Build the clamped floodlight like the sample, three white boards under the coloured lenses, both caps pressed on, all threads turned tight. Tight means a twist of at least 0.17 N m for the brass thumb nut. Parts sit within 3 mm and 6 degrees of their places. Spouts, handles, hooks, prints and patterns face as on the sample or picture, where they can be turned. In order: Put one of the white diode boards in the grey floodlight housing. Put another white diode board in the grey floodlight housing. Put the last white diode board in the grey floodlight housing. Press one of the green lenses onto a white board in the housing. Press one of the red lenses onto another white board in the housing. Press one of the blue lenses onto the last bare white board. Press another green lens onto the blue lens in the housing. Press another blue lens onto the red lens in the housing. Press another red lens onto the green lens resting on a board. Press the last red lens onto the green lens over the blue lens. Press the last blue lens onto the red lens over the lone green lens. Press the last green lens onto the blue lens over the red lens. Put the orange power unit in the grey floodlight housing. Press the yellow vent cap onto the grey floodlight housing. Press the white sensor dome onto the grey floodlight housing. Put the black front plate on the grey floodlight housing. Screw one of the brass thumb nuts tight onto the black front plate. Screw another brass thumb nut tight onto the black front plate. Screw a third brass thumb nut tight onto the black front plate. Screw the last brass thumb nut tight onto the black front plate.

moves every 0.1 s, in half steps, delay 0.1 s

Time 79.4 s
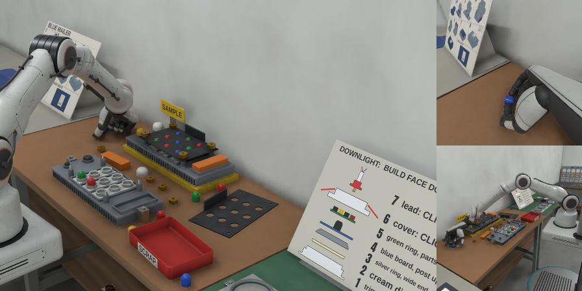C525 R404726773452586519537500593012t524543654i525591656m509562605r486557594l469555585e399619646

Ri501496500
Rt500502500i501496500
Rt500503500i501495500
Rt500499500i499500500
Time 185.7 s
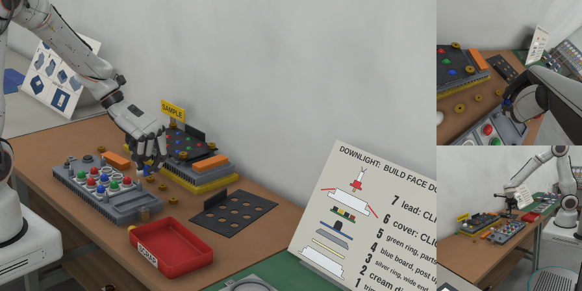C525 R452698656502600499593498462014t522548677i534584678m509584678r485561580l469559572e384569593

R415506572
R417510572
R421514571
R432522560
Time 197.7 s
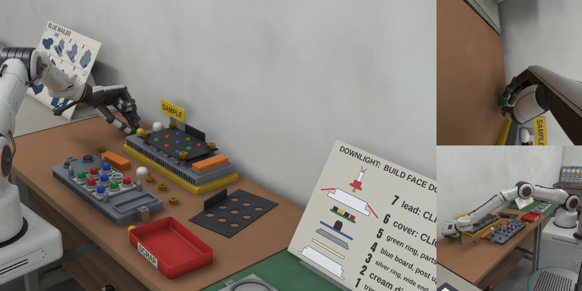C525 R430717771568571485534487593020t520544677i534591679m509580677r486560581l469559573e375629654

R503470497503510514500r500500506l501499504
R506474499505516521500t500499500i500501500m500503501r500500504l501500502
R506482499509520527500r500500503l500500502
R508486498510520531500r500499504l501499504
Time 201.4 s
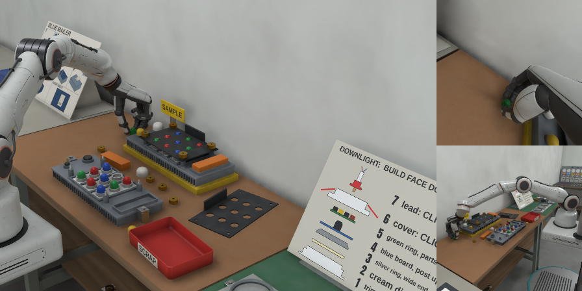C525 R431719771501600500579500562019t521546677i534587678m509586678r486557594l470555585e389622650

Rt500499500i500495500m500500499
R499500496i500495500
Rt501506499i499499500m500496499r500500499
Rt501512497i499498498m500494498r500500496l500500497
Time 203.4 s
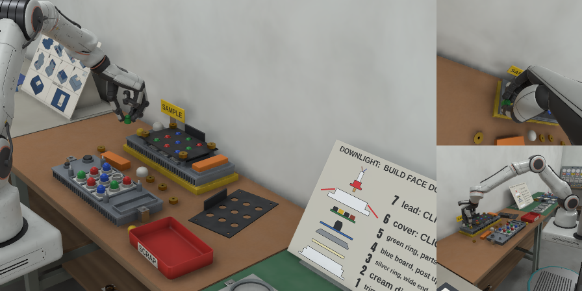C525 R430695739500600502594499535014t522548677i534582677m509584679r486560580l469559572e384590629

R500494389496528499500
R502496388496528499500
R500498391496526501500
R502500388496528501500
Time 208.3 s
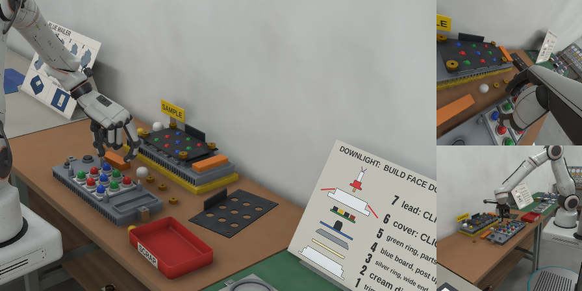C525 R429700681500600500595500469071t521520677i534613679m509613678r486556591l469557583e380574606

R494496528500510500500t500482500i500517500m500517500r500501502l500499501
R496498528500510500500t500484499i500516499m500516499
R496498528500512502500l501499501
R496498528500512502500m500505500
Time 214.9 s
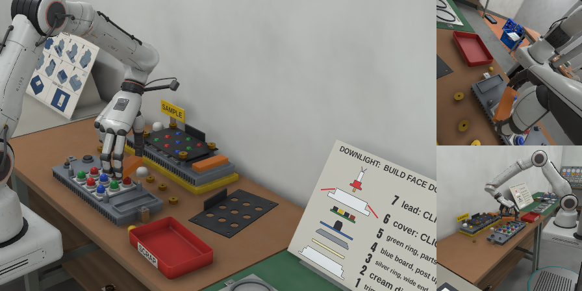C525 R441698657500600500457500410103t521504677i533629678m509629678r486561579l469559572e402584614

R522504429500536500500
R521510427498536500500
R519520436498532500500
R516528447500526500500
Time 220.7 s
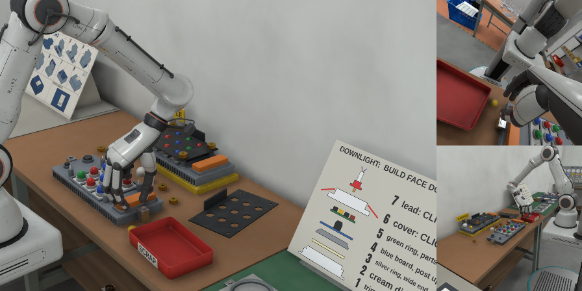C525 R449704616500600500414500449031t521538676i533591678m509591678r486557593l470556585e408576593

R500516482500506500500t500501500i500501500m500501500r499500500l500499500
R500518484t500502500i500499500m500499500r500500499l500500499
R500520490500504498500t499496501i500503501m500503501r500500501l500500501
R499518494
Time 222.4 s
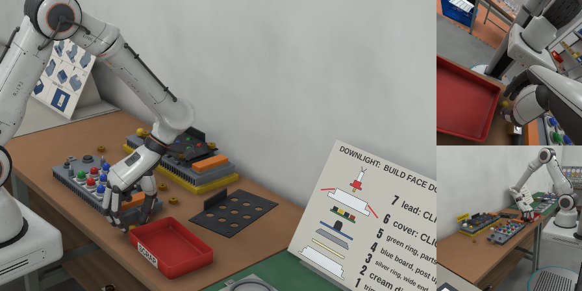C525 R449718611500600499412500453030t521540676i533592678m509593678r486557594l470556585e414580594

R500512498t500504500i500495500m500495500
R500506498i500495500
R500502500t500504500i500494500m500495500
Rt500503500i500494500m500495500
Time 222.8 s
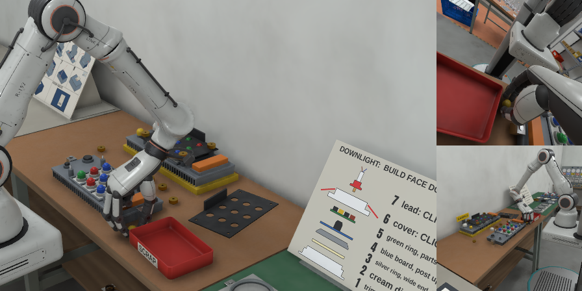C525 R449720611500600500412500453022t521544676i533587678m509588678r486557594l470556585e416581595

Rt500503500i500494500m500495500
Rt500500501i500494500m500499500
Rt500499500i500494500m500501500
R498500499t500501500i500498500m500499500
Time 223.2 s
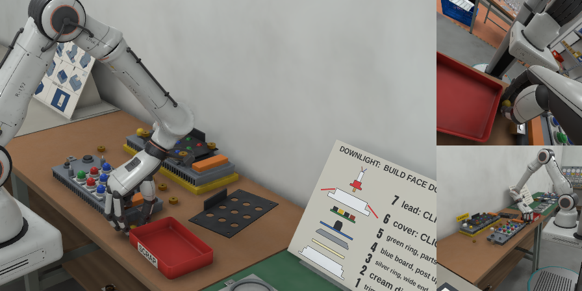C525 R449720611501600500412500453017t522545677i534581679m509585678r486557594l470556585e416581595

Rt500506499i500498499m500497499r500500499l501500499
Rt501510497i499498498m500495498r500500496l501500496
Rt501506498i499499499m500498499
R500500498t500506498i499498499m500497499r500500496l501500496
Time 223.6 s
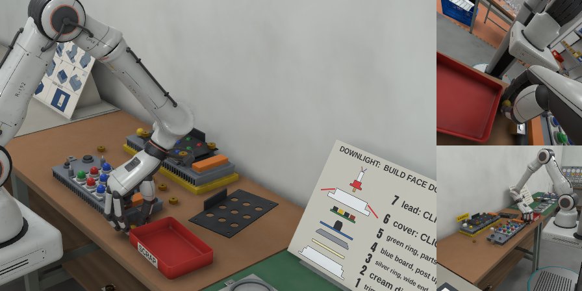C525 R449720611501600500412500453015t522546676i534580678m509584678r486557591l470556582e416581595

Rt500506499i499496499r500500496l501501496
Rt500507499r500500496
Rm500496499r500501496l500501497
R498500500r500501496l500501497
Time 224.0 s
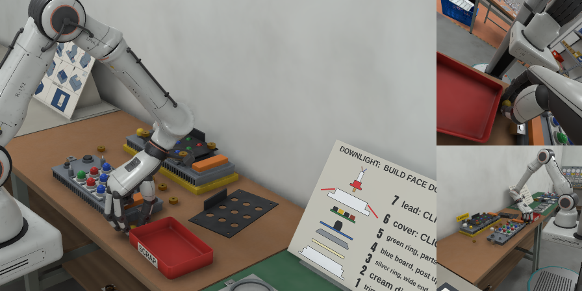C525 R449720611500600500412500453015t522546677i533580678m509584678r486557586l470557578e416581595

Rt501508498r500501496l500501497
Rr499501496l500501497
Rt501509497i499496498m499496498l500501497
Rt500510497i499495498m499495498r499502498
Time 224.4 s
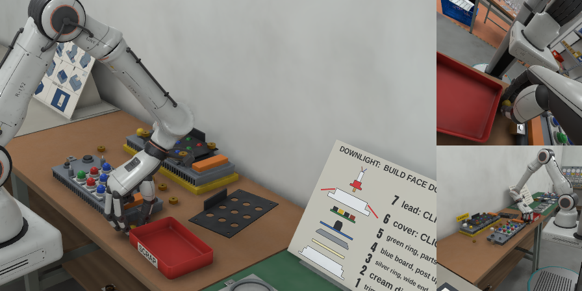C525 R449720611501600500412500453014t522546677i533580678m509584678r486558582l470558574e416581595

R500496498l500501499
R500484498r500502499l500501499
R497466503500498500500
R492444510500494500500r500502499
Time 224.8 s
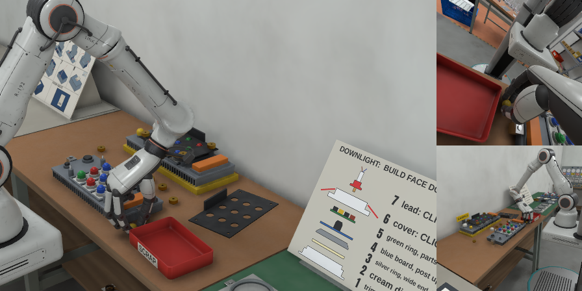C525 R448718611500600500412500453014t522546676i533580678m508584678r486560580l469560572e415580595

R481432525500492500500
R466430547500490500500
R452438565498488500500
R444450575498486500500
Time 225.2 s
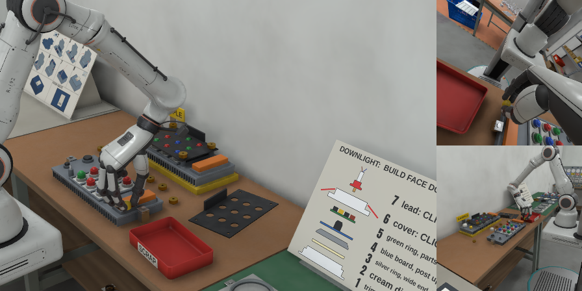C525 R443704619501600500415501447014t522546676i533580678m508584678r486561580l469560572e406575593

R438464583500486502500
R436476585500484502500
R436484585500484502500
R434490586500484502500
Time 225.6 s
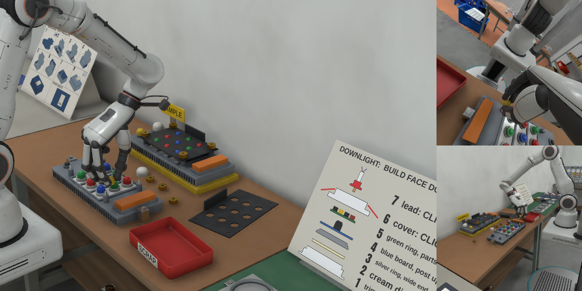C525 R430697637501600499422500437014t522546676i533580678m508584678r486561580l469560572e399574597

R435492588502484501500
R435496588502484501500
R435498588502484501500
R434500586502484501500
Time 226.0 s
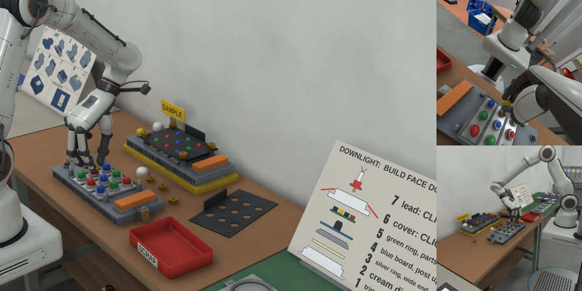C525 R417695656501600499430500428014t522546676i533580678m508584678r486561580l469560572e395577607

R433502586502484501500
R434506586502486501500
R436512585502486501500
R438520583502486501500
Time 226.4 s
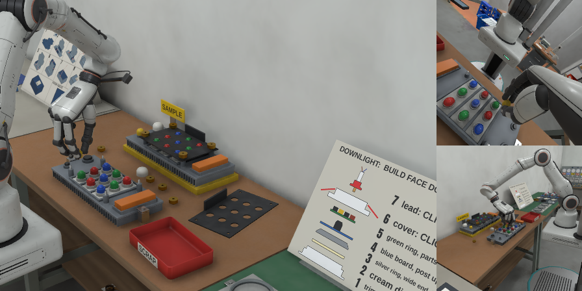C525 R403696676501600499439500421014t522546676i533580678m508584678r486561580l469560572e391583618

R445532571504488501500
R459544553504490501500
R475544533504492501500
R487534515
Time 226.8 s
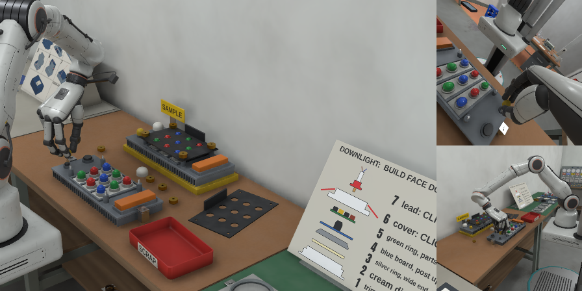C525 R392704690501600499446499416014t522546676i533580678m508584678r486561580l469560572e387592631

R497520503
R501506498502500501500
R501500498
hold
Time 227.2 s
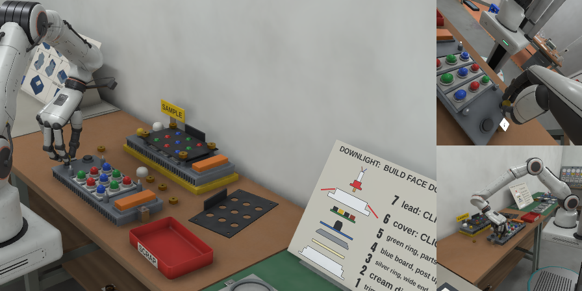C525 R391708691501600500447500415014t522546676i533580678m508584678r486561580l469560572e386595634

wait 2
R499500496
R499502496
R499506496
R501508496
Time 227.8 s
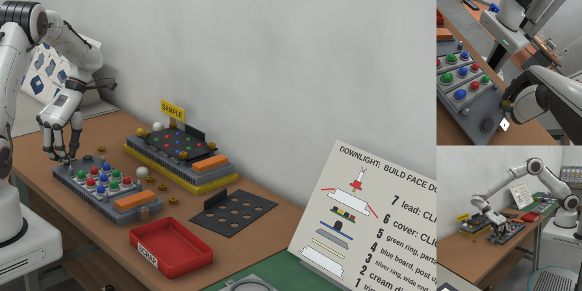C525 R391708691500600500447500415014t522546676i533580678m508584678r486561580l469560572e386595634

R501508498
R500506498
R500506498
R500506498
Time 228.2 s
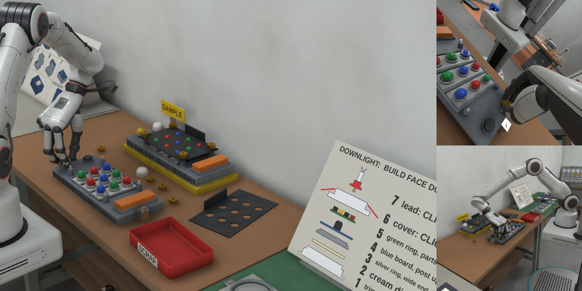C525 R391710691500600500447500415014t522546676i533580678m508584678r486561580l469560572e387596634

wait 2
R500504498t500514496i499494498m500493497
R500508498t500515496i499493498m500492497
R500510498502500500500
R500512498
hold
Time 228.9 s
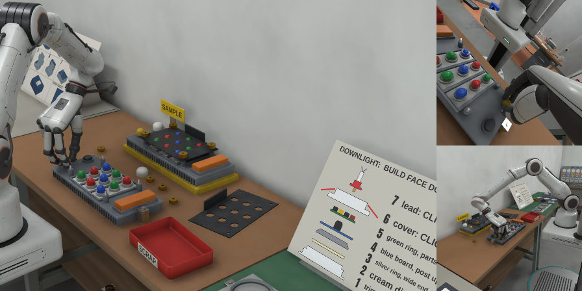C525 R392711691501600501447501415013t522547676i534580678m509584677r486561580l469560572e387596634

hold
R499514496t500518494i498492497m500491496
R499516496501498498500t501525492i497488496m499488495
R499518496t502526491i497488495
R499520496502500500500
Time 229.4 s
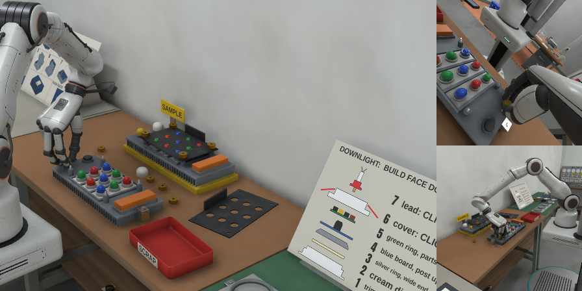C525 R391711691501600502447502415012t522547676i534579678m509583677r486561580l469560572e386595634

R499520496502500500500i498488495
R498516499
hold
hold
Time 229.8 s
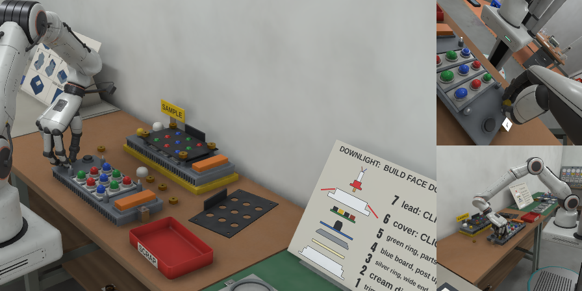C525 R392711691502600503447504415012t522548676i534579677m508583677r486561580l469560572e386595633

R500506498
R500496498
R498496499
hold
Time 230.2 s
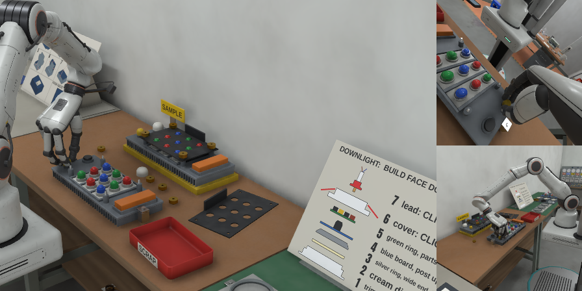C525 R392711691502600502447503415012t522547676i534579677m508583677r486561580l469560572e386595633

hold
R500496498t501513496i498494498m500494497
Rt500500499i500499500m500499500
R498494499t500499500i500501500m500501500
Rt500499500i500501500m500502500
R500496498t500499500i500502499
R500496498t500498500i500502500m500503500
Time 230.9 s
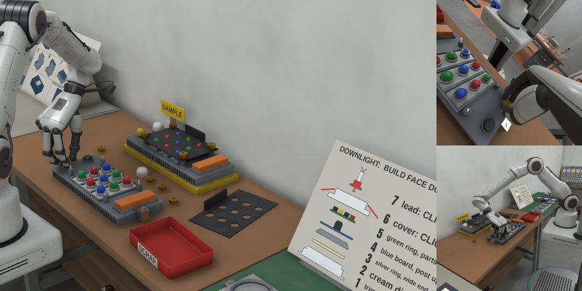C525 R391711691502600503447503415016t522545676i535581678m508585678r486561580l469560572e386594633

R500488498t500497500i500503500m500503500
R501478498t500498500i500503500
R507468496500492500500t500501500i500504500r500499502l500499502
R516460498500484500500t499499500i500507500m500503500r500496505l501498505
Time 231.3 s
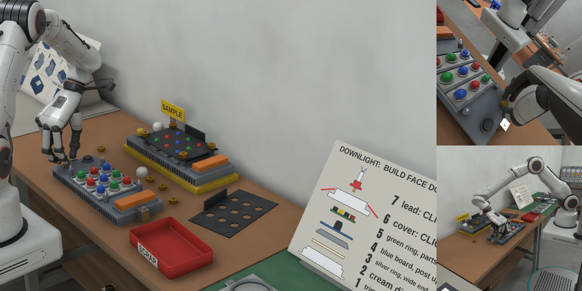C525 R391708691502600503447503415022t522542676i535584678m508588677r486561580l469560572e386593632

R529466501498474500500t499493500i499511500m500508500r500497509l502496506
R542476502498466500500i499510500m500508500r500499505l501499506
R546488501498464499500r500500503l500499503
R546492501498464499500r500500503l500500502
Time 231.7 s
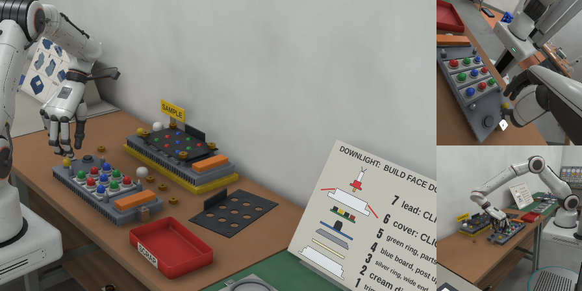C525 R397701692501600503464503407036t521538676i534595678m508595677r486558587l470556578e386593632

R544496502498462499500l500500502
R542498502498462499500m501501500r500500503l501500502
R540498503498464499500r500500503l500500502
R542500502500464498500r500500503l500500502
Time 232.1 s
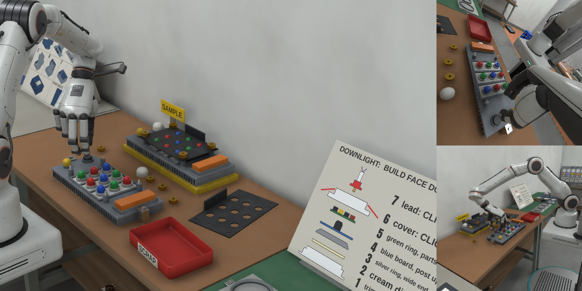C525 R407700692500600501491501400040t521536676i534597678m509597678r486558590l469557581e386594633

R541500500499462496500r500500503l500500502
R539498501499462496500
R537498501500462498500l501499501
R539500501498464499500l501499501
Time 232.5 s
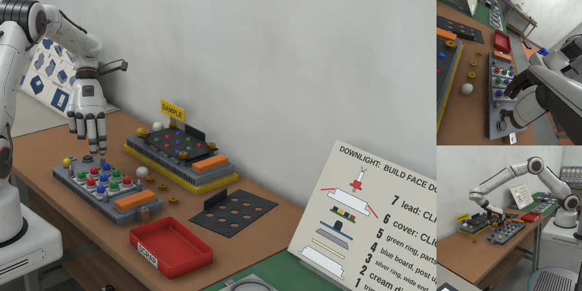C525 R416700693500600500520500402040t521536676i534597678m509598678r486558594l469556583e386594633

R539502501500464498500
R537502501500464498500
R537500501500464498500
R539502501499462496500
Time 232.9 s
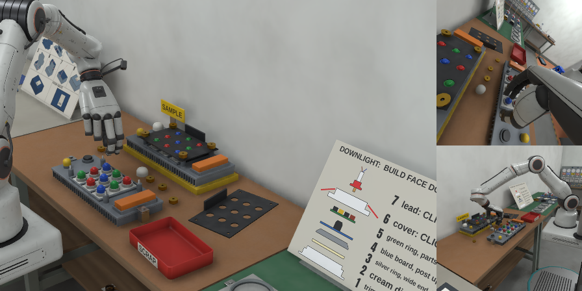C525 R424701694500600499546499411040t521536676i534597678m509598678r486558594l470555584e386592631

R541504500500462498500
R539504501500464498500
R541504500501464498500
R541508500501464498500
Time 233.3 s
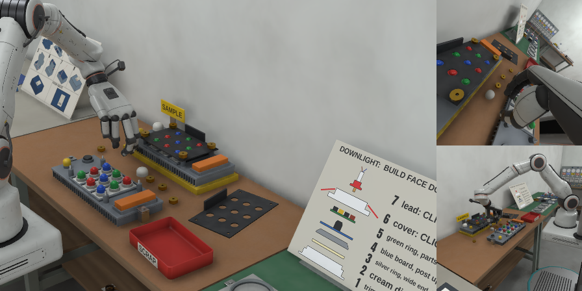C525 R433702695501600498569498428040t521536676i534597678m509598678r486558594l470555584e386589628

R542512502500464498500
R542518502500464498500
R533524500501468498500
R524526498501474498500
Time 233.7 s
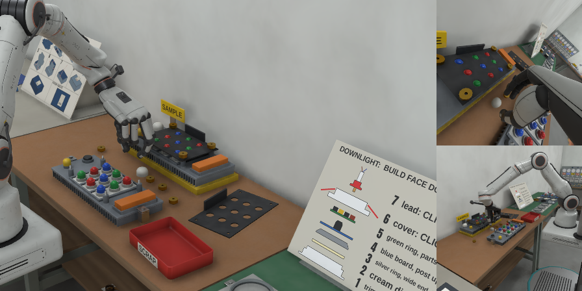C525 R442705696502600498587498450040t521536676i534597678m509598678r486558594l470555584e388587625

R512522497501484498500
R505516497501492498500
R500508498
hold
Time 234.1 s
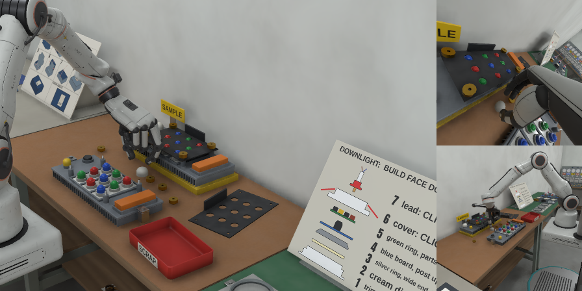C525 R446710696503600498593497463040t521536676i534597678m509598678r486558594l470555584e389587624

R499498496
hold
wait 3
R501498496
hold
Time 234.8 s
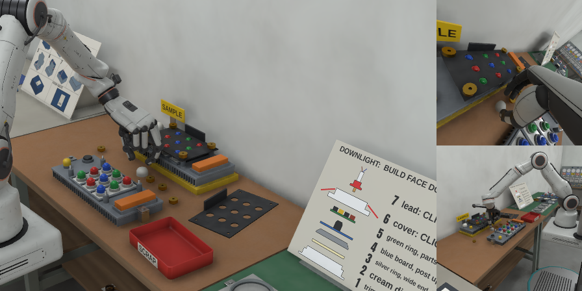C525 R446710696503600499593497463040t521536676i534597678m509598678r486558594l470555584e389587625

hold
hold
R499508496
R499520496
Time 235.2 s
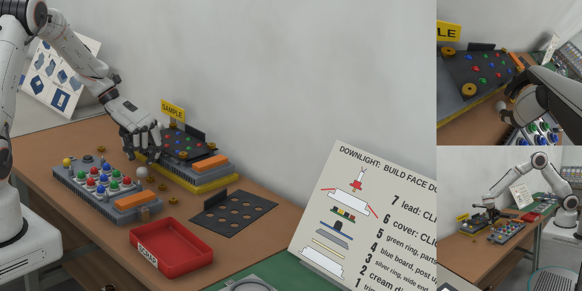C525 R446711696503600499593497463040t521536676i534597678m509598678r486558594l470555584e389587625

R501530496
R501532498
R501528496
R501520498t500501500i500498500m500498500
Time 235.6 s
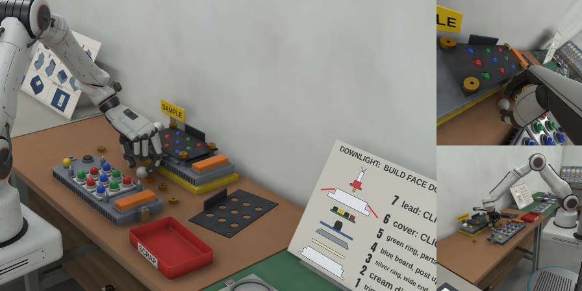C525 R446717696503600498593497463040t521536676i534597678m509598678r486558594l470555584e390589627

R501510498t500504500i500496500m500496500
R500504498m500496500
Ri500496500m500496500
Rt500503500i500496500m500496500
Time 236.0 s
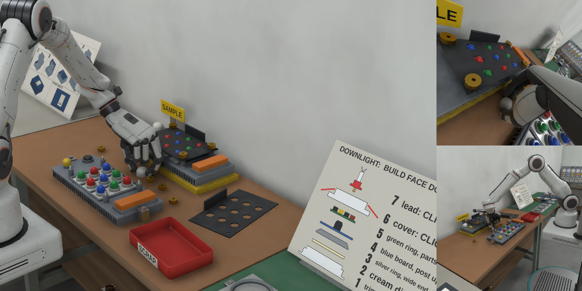C525 R446720696503600499593497463033t521539676i534594678m509594678r486558594l470555584e390591629

Ri500496500m500496500
Rt500498500i500496500m500499500
Rt500501500i499500500
R501500496t501505499i500499499m499498499r500500498l500500499
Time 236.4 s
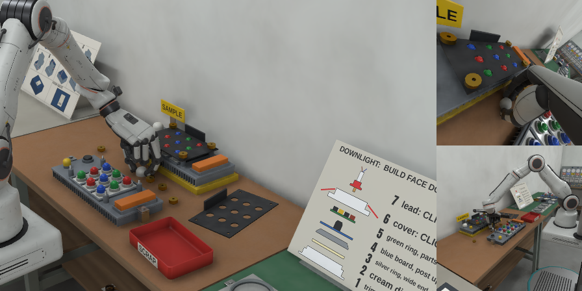C525 R446720696503600499593497463031t521538676i534590678m509591678r486558594l470555584e390591629

Rt501510498i500499499m499497499r500500496l501500496
Rt501507498r500500496
Rt500506499i499497500m500497499r500500496l501501496
R500498498t500506499r500500496l501501496
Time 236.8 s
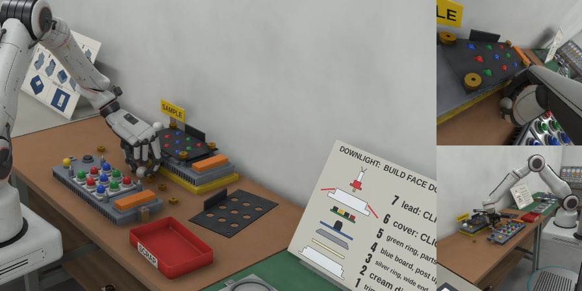C525 R446720696503600499593497463028t522541676i534591678m508591678r486557590l470555581e390591629

Rr500500496
R500490498t500507499i500496499m500496499r500501496l500501497
R500478498r499501496l500501497
R496460499500494500500
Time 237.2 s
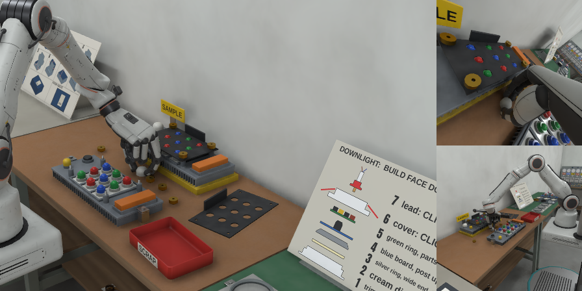C525 R446719696503600499593497463028t521541676i534590678m509591678r486558585l470557577e390591628

R487444499500488500500t500508498m500496499r499501496l500501497
R470432503500482500500t500509498i499496499m500495499
R450432506500478500500i499495499r500501497l500501498
R428442509500474500500m500495498r500502498l500501499
